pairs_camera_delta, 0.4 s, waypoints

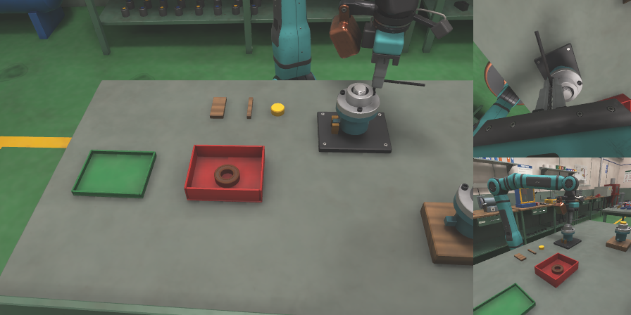R 283 -156 842, 5 68 73, -28 71 -65, 4. Camera 662, -7 -68 -73

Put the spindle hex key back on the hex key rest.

position x=-33 y=-34 z=-17 rotation rx=+0.4 ry=-1.7 rz=+0.2 grip=-4
